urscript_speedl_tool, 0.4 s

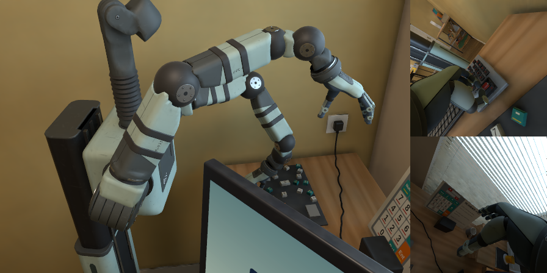R 291 501 802, 0 100 0, 99 0 -16, 81, tips 13 -10 103, 18 89 104, 3 90 105, -11 90 102. L 123 1035 1143, 1 100 1, 100 -1 7, 1, tips 15 -29 90, 15 -47 92, 5 -38 53, -8 -36 47. Base. Camera 1065, -3 56 83, 100 6 0

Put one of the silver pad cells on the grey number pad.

speedl(in_tool([0.000, 0.000, 0.000, 0.00, 0.00, 0.00]), a=5) # right
rq_move(0) # right
set_thumb([0.000, 0.000, 0.000]) # right
set_index([0.000, 0.000, 0.000]) # right
set_middle([0.000, 0.000, 0.000]) # right
set_ring([0.000, 0.000, 0.000]) # right
speedl(in_tool([0.000, 0.001, 0.021, 0.00, 0.00, 0.00]), a=5) # left
rq_move(254) # left
set_thumb([-0.003, 0.003, 0.000]) # left
set_index([0.000, -0.004, 0.005]) # left
set_middle([0.000, 0.000, 0.000]) # left
set_ring([0.000, 0.000, 0.000]) # left
set_base([0.000, 0.000, 0.000])
